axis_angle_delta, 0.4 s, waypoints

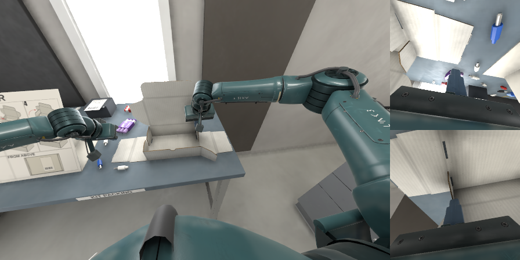R 561 -113 79, 42 1 -91, 1 100 2, 0. L 548 239 73, 58 -6 -81, 8 100 -1, 0. Base. Camera 109 -16 448, 74 -15 -66, -19 -98 0

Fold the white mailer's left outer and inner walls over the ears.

right position: -0.4 -0.3 -2.6; rotation: -0.12 0.99 -0.09 2.7; gripper: 0.1
left position: 0.6 2.9 -2.0; rotation: 0.13 -0.96 0.25 1.2; gripper: 0.0
base: 0.0 -0.1 0.0
